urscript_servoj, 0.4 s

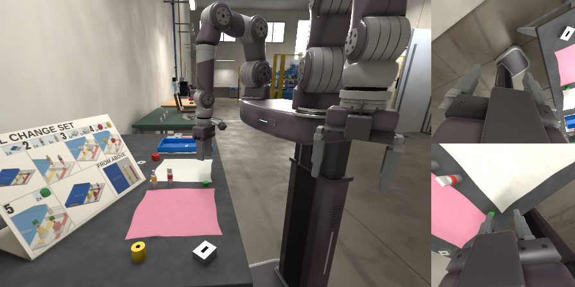R joints -14 9 61 106 1 3 57, 293 -132 946, 1 0 -100, -70 -72 -1, 45. L joints 67 1 24 142 1 13 -28, 141 372 1070, 1 1 -100, 64 -77 0, 94. Torso joints 837. Base. Camera 468 639 1236, -26 -92 -29, -96 28 1
servoj([-0.2427, 0.1609, 1.0679, 1.8522, 0.0176, 0.0531, 0.9978]) # right
rq_move(132) # right
servoj([1.1628, 0.0247, 0.4116, 2.4702, 0.0144, 0.2246, -0.4828]) # left
rq_move(0) # left
set_torso([0.837])
set_base([0.000, 0.000, 0.0000])

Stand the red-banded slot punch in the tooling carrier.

servoj([-0.2458, 0.1575, 1.0687, 1.8572, 0.0130, 0.0493, 1.0055]) # right
servoj([1.1679, 0.0241, 0.4119, 2.4709, 0.0158, 0.2242, -0.4895]) # left
set_base([0.083, -0.042, 0.1666])
